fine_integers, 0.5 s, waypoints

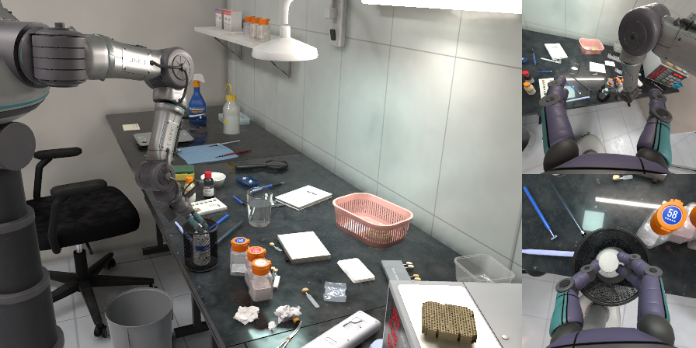R 235 -314 845, 48 -30 -83, -53 -85 0, 15, tips 0 -14 96, 8 13 97, -8 11 96. L 238 -69 1172, 29 -88 -38, -86 -41 30, 83, tips 0 50 96, 8 -49 97, -8 -49 97. Camera -661 -834 1354, 87 36 -35, 39 -92 1
23534,-31397,84481,27488,-7819,8422,1467,0,-1363,9594,760,1329,9672,-760,1138,9627,23787,-6900,117191,18887,-9419,9913,8320,0,5004,9598,760,-4936,9670,-760,-4936,9670

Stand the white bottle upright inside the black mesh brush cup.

23554,-31438,84443,27490,-7812,8410,1966,0,-1696,9604,760,1645,9672,-760,1449,9640,23791,-6931,117188,18887,-9422,9913,8320,0,5004,9598,760,-4936,9670,-760,-4936,9670
